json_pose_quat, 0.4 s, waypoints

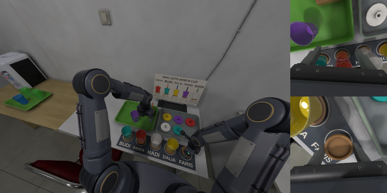R 339 -201 46, 0 0 -100, 86 -50 0, 71. L 449 132 161, 0 0 -100, -29 -96 0, 91. Base. Camera 52 22 789, 69 19 -70, 27 -96 0
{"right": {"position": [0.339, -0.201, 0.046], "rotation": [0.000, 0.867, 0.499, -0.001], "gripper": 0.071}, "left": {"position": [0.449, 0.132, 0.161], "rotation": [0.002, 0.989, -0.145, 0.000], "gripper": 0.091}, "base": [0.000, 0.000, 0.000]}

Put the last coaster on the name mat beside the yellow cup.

{"right": {"rotation": [0.000, 0.867, 0.498, -0.002], "gripper": 0.065}, "left": {"position": [0.503, 0.243, 0.133], "rotation": [0.002, 0.991, -0.132, -0.002]}}
